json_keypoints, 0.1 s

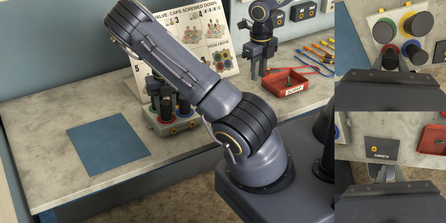R 399 -118 154, 0 0 -100, 15 -99 0, 24. L 490 175 78, 0 0 -100, -32 -95 0, 38. Base. Camera -525 679 860, 73 -37 -57, -48 -88 -5
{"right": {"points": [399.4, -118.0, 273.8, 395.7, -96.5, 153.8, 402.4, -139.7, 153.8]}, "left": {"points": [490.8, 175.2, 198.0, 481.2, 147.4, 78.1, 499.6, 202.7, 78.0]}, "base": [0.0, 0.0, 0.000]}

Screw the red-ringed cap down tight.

{"right": {"points": [399.3, -118.1, 273.9, 395.6, -96.5, 153.9, 402.3, -139.7, 153.9]}, "left": {"points": [491.0, 176.0, 198.3, 479.7, 142.4, 78.4, 501.3, 209.2, 78.2]}, "base": [0.1, 0.0, 0.000]}
